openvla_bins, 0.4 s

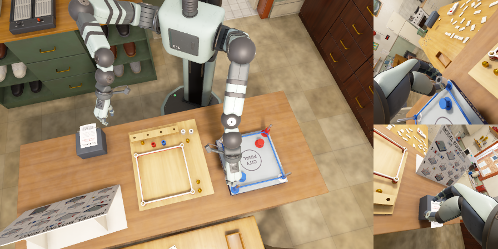R -332 -25 1046, 2 41 91, -38 85 -37, 18, tips 13 18 104, 13 61 105, 5 36 62, -8 34 56. L 166 210 977, 1 40 92, -19 -90 40, 14, tips 13 -26 104, 20 -53 106, 5 -52 105, -8 -34 48. Base. Camera 1137, -1 -40 -92

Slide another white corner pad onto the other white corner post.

128 128 128 128 128 128 59 128 128 128 128 128 128 128 128 128 128 128 128 197 116 115 128 128 128 1 128 128 128 128 128 128 128 128 128 128 127 127 128 128 128
